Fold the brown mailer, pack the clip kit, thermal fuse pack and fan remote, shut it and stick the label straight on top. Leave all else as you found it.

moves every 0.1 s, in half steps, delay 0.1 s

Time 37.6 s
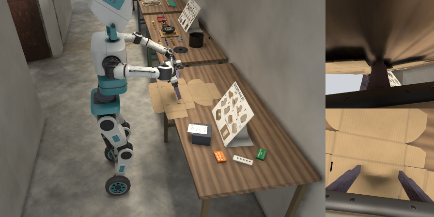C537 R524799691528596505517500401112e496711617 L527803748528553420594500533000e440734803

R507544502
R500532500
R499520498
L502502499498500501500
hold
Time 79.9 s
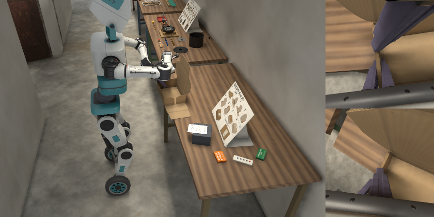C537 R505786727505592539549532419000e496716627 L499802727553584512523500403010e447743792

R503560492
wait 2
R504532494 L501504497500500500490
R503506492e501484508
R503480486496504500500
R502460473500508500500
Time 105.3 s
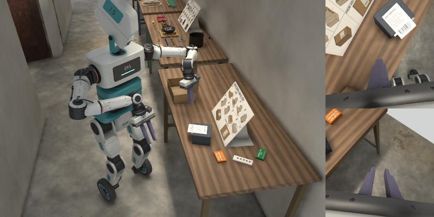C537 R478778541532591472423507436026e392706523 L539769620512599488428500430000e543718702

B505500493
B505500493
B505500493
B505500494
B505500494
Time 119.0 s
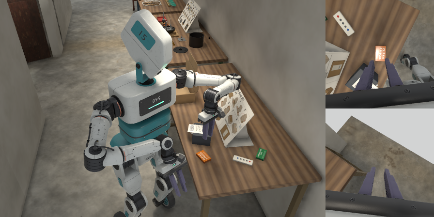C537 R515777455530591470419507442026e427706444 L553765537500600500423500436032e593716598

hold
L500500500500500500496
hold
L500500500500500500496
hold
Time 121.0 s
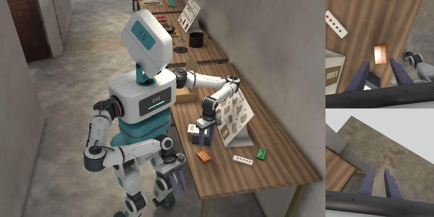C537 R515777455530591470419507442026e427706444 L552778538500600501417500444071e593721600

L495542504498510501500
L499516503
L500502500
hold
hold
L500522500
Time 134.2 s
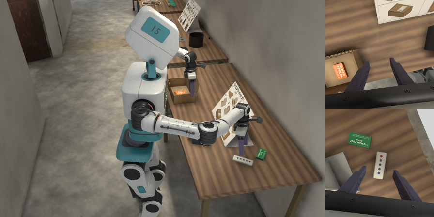C537 R604785532516598492458500409080e542710484 L544768644510600500502500400061e494709704

L545482385498510494500e647530453
L567492407499512492500
L591500436499512492500
L608514479500510494500
L609522515500508494500
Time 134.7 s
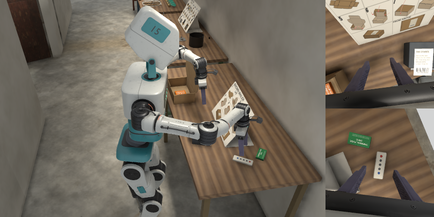C537 R604785532516598492458500409080e542710484 L565767624515599499493500400061e525715691

L569516522
L524506512
hold
hold
hold
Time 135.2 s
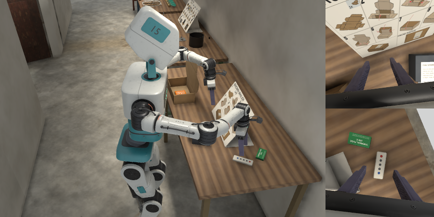C537 R604785532516598492458500409080e542710484 L574769626517599498491500400061e525716691

hold
hold
R502500499
hold
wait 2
R502532499
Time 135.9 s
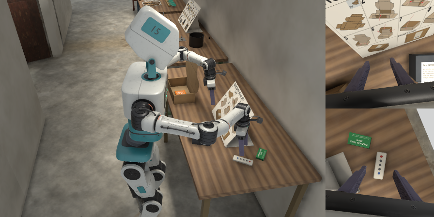C537 R605785532516598492458500409080e542711484 L574769626517598498491500400061e525716691

R504562499
R506570498
R507560497
R507554495
R507544495
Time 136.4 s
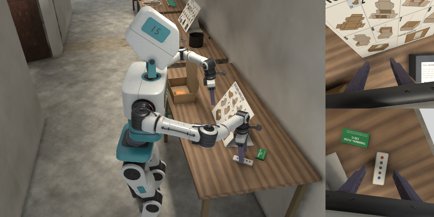C537 R606799532515598492458499409080e542717486 L574769626517599498491500400061e525716691

R504526499
hold
R500500500
R500500500500500500496
hold
hold
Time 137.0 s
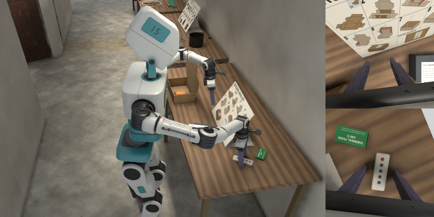C537 R607805531516598492458500409080e542721487 L574769626517599498491500400061e525716691

hold
R500500500500500500496
hold
R500500500500500500496
hold
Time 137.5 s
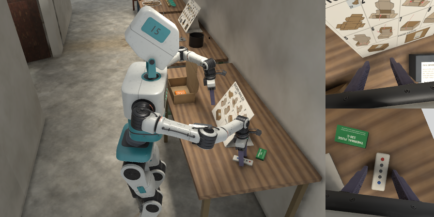C537 R607805531516598492458500409068e542721487 L574769626517599498491500400061e525716691

R500500500500500500496
hold
R500500500500500500496
hold
R500500500500500500496
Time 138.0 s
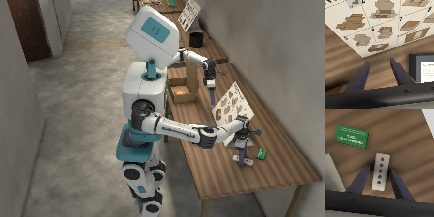C537 R607805531516598492458500409060e542721487 L574769626517599498491500400061e525716691

hold
R500500500500500500496
hold
R499500498500500500496
hold
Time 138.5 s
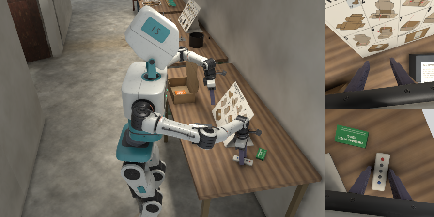C537 R607805531516598492458500409052e542721487 L574769626517599498491500400061e525716691

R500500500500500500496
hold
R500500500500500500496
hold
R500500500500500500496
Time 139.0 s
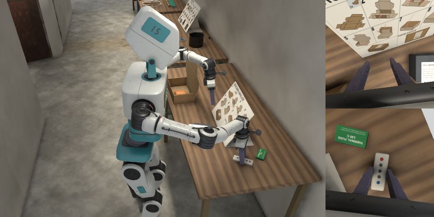C537 R607805531516598492458500409040e542721487 L574769626517599498491500400061e525716691

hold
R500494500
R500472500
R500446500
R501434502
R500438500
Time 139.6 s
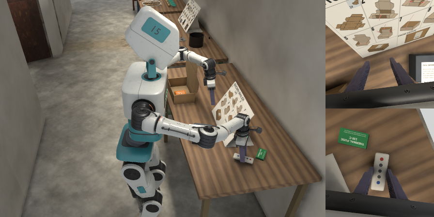C537 R607799531516598492458500409040e542718486 L574769626517599498491500400061e525716691

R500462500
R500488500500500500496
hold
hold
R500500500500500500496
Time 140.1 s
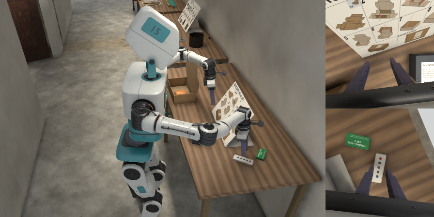C537 R607790531516598492458500409032e542713485 L574769626517599498491500400061e525716691

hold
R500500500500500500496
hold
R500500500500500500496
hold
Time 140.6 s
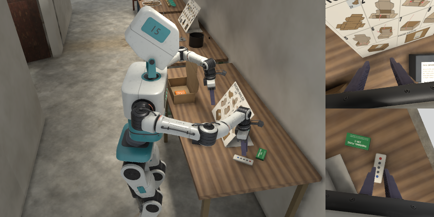C537 R607790531516598492458500409020e542713485 L574769626517599498491500400061e525716691

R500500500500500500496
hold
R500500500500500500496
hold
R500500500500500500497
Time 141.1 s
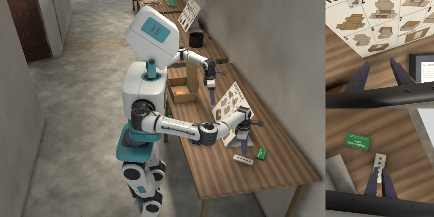C537 R607790531516598492458500409012e542713485 L574769626517599498491500400061e525716691

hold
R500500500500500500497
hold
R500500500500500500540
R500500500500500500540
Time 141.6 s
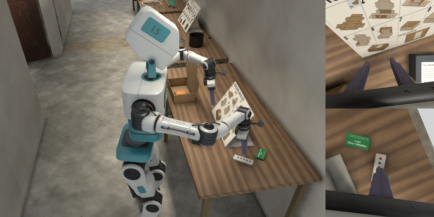C537 R607790531516598492458500409000e542713485 L574769626517599498491500400061e525716691

R500500500500500500540
R500500500500500500540
R500500500500500500540
R500500500500500500528
hold
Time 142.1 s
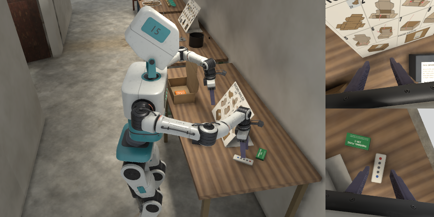C537 R607790531516598492458500409079e542713485 L574769626517599498491500400061e525716691

hold
hold
R500524504500502500500
R499556509500506500500
R500570506500506500500
R504562500
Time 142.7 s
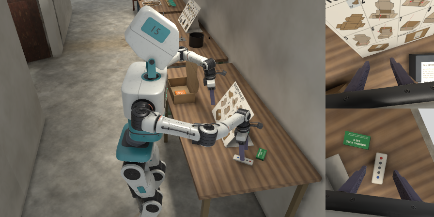C537 R606798532516598492455500411079e542718488 L574769626517599498491500400061e525716691

R506538498
R502516499
hold
hold
R500498500500500500494
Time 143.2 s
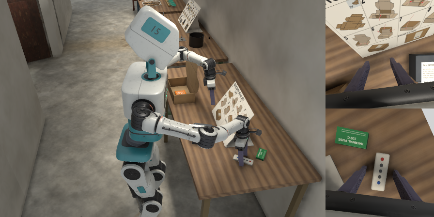C537 R607805532516598492455500411079e542721489 L574769626517598498491500400061e525716691

hold
hold
hold
hold
R500500500500500500494
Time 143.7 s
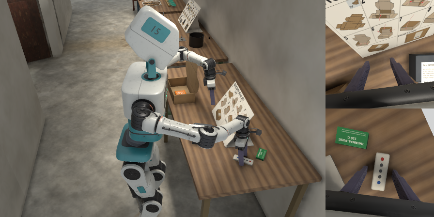C537 R607805532516598492455500411073e542721489 L574769626517599498491500400061e525716691

hold
R500500500500500500494
hold
R500500500500500500494
hold
